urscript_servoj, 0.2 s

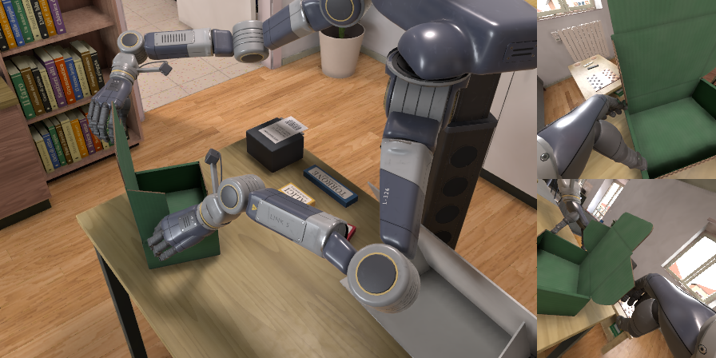R joints 35 60 -50 40 103 -73 -86, 645 -203 153, 20 38 -90, 32 85 43, 26, tips 15 26 125, 21 67 125, 4 67 125, -12 68 121, -28 70 109. L joints 57 56 -104 102 29 -47 79, 505 101 92, 5 -46 -89, -99 -14 2, 94, tips 18 9 124, 22 -101 126, 4 -100 125, -12 -101 122, -27 -97 105. Torso joints 588. Base. Camera 447 887 903, -12 -75 -65, -98 17 -1
servoj([0.6068, 1.0470, -0.8712, 0.6895, 1.7990, -1.2782, -1.5036]) # right
rq_move(186) # right
set_thumb([0.015, 0.026, 0.125]) # right
set_index([0.021, 0.067, 0.125]) # right
set_middle([0.004, 0.067, 0.125]) # right
set_ring([-0.012, 0.068, 0.121]) # right
set_little([-0.028, 0.070, 0.109]) # right
servoj([1.0020, 0.9776, -1.8147, 1.7725, 0.5056, -0.8213, 1.3708]) # left
rq_move(5) # left
set_thumb([0.018, 0.009, 0.124]) # left
set_index([0.022, -0.101, 0.126]) # left
set_middle([0.004, -0.100, 0.125]) # left
set_ring([-0.012, -0.101, 0.122]) # left
set_little([-0.027, -0.097, 0.105]) # left
set_torso([0.588])
set_base([0.000, 0.000, 0.0000])

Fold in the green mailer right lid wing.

servoj([0.6012, 1.0510, -0.8693, 0.6822, 1.8004, -1.2787, -1.5041]) # right
set_index([0.021, 0.068, 0.125]) # right
servoj([1.0012, 0.9475, -1.8311, 1.7581, 0.4572, -0.8169, 1.3830]) # left
rq_move(39) # left
set_thumb([0.014, 0.006, 0.124]) # left
set_index([0.021, -0.101, 0.126]) # left
set_little([-0.027, -0.098, 0.105]) # left
set_torso([0.587])
set_base([0.000, 0.000, 0.0001])
